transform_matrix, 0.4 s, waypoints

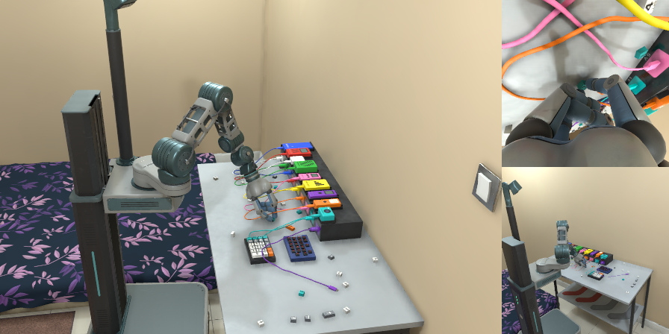R 515 -27 24, 44 -37 -82, 63 -53 57, 0, tips 0 21 128, 14 0 158, 0 -19 95, -14 0 158. Base. Camera 322 -1707 1115, 6 89 -46, 100 -6 2
matrix: 0.643 0.629 0.437 0.515 0.766 -0.529 -0.366 -0.027 0.001 0.569 -0.822 0.024; gripper: 0.000; thumb: 0.000 0.021 0.128; index: 0.014 0.000 0.158; middle: 0.000 -0.019 0.095; ring: -0.014 0.000 0.158
base: 0.000 0.000 0.000

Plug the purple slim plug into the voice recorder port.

matrix: 0.559 0.680 0.474 0.479 0.829 -0.460 -0.318 -0.019 0.001 0.571 -0.821 0.022; thumb: 0.000 0.027 0.122; index: 0.006 0.000 0.154; middle: 0.000 -0.023 0.098; ring: -0.006 0.000 0.154
